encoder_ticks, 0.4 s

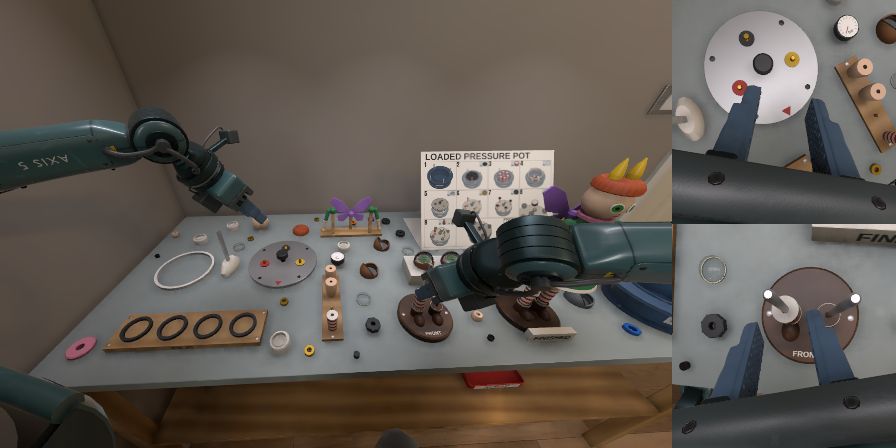R joints 117 42 -116 127 -104 54 60, 437 -92 864, 43 26 -87, 51 -86 0, 35. L joints 138 70 -125 115 -81 63 18, 480 284 958, 48 -23 -84, -43 -90 0, 36. Torso joints 250. Base. Camera 116 20 1199, 82 19 -54, 22 -97 0
3382,2526,728,3488,862,2667,2725,35,3615,2839,630,3356,1123,2760,2251,36,250,0,0,2048

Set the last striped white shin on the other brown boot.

3390,2452,780,3504,919,2646,2661,35,3615,2839,631,3356,1124,2761,2250,36,249,0,0,2048
